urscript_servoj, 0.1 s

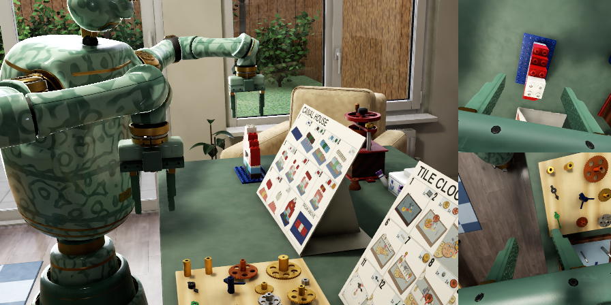R joints 108 70 -90 121 -123 117 72, 421 -319 210, -2 0 -100, 86 50 -1, 48. L joints 76 105 -61 120 133 -110 -9, 331 496 208, 0 0 -100, 88 48 0, 80. Torso joints 257. Base. Camera 870 -1111 560, -34 90 -27, 94 34 -4
servoj([1.8916, 1.2223, -1.5645, 2.1163, -2.1462, 2.0477, 1.2545]) # right
rq_move(143) # right
servoj([1.3267, 1.8277, -1.0717, 2.0888, 2.3205, -1.9258, -0.1574]) # left
rq_move(69) # left
set_torso([0.257])
set_base([0.000, 0.000, 0.0000])

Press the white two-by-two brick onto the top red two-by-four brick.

servoj([1.8937, 1.2220, -1.5639, 2.1163, -2.1462, 2.0499, 1.2537]) # right
servoj([1.3573, 1.9386, -1.0871, 2.0498, 2.3738, -1.9460, -0.2875]) # left
set_base([0.000, 0.000, 0.0002])
